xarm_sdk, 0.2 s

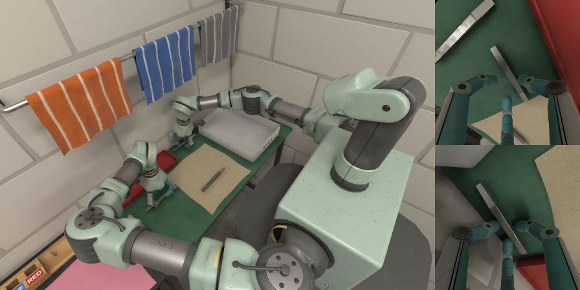R 688 -135 839, 21 0 -98, -46 88 -10, 32, tips 0 -24 146, 20 12 146, -20 12 146. L 534 140 867, 0 0 -100, 100 -7 0, 40, tips 0 28 146, 24 -14 146, -24 -14 146. Base. Camera 49 362 1625, 45 -53 -72, -78 -62 -3
right.set_servo_cartesian([687.8, -134.8, 838.9, -174.1, 10.5, -151.1])
right.set_gripper_position(189)
right.move_thumb(0.0, -24.2, 146.2)
right.move_index(20.3, 12.1, 146.3)
right.move_middle(-20.4, 12.0, 146.4)
left.set_servo_cartesian([533.6, 140.1, 867.4, 179.8, 0.1, 86.1])
left.set_gripper_position(238)
left.move_thumb(0.0, 28.1, 146.4)
left.move_index(23.9, -14.1, 146.0)
left.move_middle(-23.9, -14.3, 146.3)
base.move(0.0, 0.0, 0.0)

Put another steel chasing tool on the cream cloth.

right.set_servo_cartesian([684.9, -134.2, 838.2, -175.2, 9.2, -151.8])
right.set_gripper_position(191)
right.move_thumb(0.0, -24.3, 146.2)
right.move_index(20.6, 12.4, 146.4)
right.move_middle(-20.6, 12.4, 146.4)
left.set_servo_cartesian([533.7, 140.0, 867.4, 179.9, 0.1, 86.1])
left.set_gripper_position(236)
left.move_thumb(0.0, 28.1, 146.3)
left.move_index(24.0, -14.3, 146.0)
left.move_middle(-23.7, -14.8, 146.1)
